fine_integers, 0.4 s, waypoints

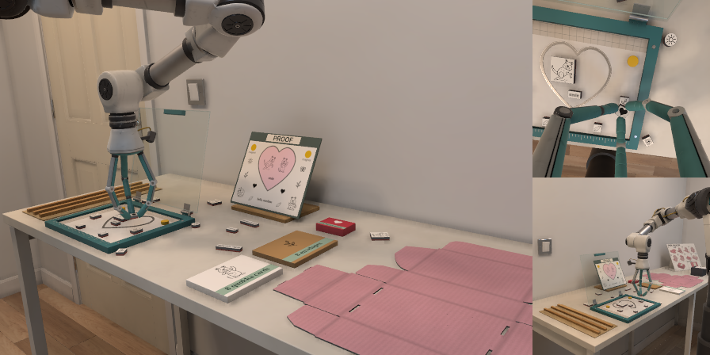R 259 -330 58, 0 0 -100, -94 -35 0, 15, tips 0 -12 199, 13 7 199, -13 7 199. Base. Camera -866 -535 394, 97 -10 -23, -11 -99 -4
25882,-32986,5849,25781,-17926,-75,1481,0,-1186,19897,1347,656,19947,-1286,686,19943,0,0,0

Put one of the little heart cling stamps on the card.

27437,-28151,4381,28674,-12790,-101,5,0,-810,19794,603,303,19724,-519,321,19676,-1,5,1
